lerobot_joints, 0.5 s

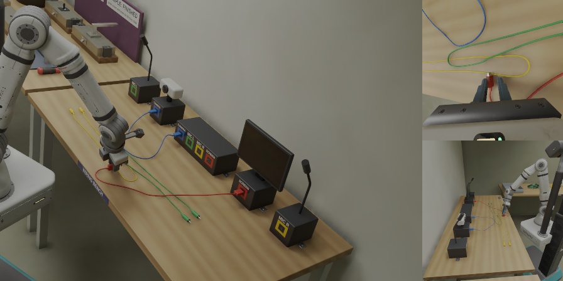R joints -40 12 132 44 39 -65, 293 320 30, -21 39 -90, 90 -29 -34, 22. Torso joints 374. Base. Camera 1174 -862 1027, -37 79 -49, 84 51 20
{"j1.pos": -39.7, "j2.pos": 11.7, "j3.pos": 132.5, "j4.pos": 43.9, "j5.pos": 39.1, "j6.pos": -64.6, "grip.pos": 20, "t1.pos": 373.6, "forward.pos": 0.0, "left.pos": 0.0, "turn_left.pos": 0.0}

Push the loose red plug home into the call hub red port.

{"j1.pos": -38.6, "j2.pos": 14.7, "j3.pos": 132.6, "j4.pos": 49.6, "j5.pos": 43.5, "j6.pos": -69.6, "grip.pos": 20, "t1.pos": 373.0, "forward.pos": -0.1, "left.pos": 0.0, "turn_left.pos": 0.0}
